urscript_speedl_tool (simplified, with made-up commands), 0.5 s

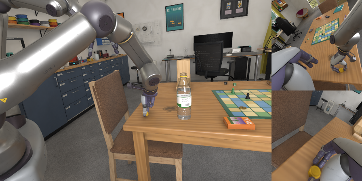R 15 332 742, -16 99 3, 16 0 99, 33, tips 17 30 135, 25 79 137, 6 80 136, -11 29 84. L -153 16 754, 0 100 0, -96 0 -29, 106, tips 17 12 136, 28 -115 137, 5 -116 138, -18 -116 134. Camera 1099, -3 28 96, 99 10 0

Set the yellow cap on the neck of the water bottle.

right: speedl(in_tool([-0.001, 0.007, -0.002, 0.00, 0.00, 0.00]), a=5)
right: rq_move(159)
right: set_thumb([0.000, 0.007, 0.000])
right: set_index([0.000, -0.006, 0.001])
right: set_middle([0.000, -0.006, 0.001])
right: set_ring([0.000, 0.000, 0.000])
left: speedl(in_tool([0.000, 0.000, 0.000, 0.00, 0.00, 0.00]), a=5)
left: rq_move(0)
left: set_thumb([0.000, 0.000, 0.000])
left: set_index([0.000, 0.000, 0.000])
left: set_middle([0.000, 0.000, 0.000])
left: set_ring([0.000, 0.000, 0.000])
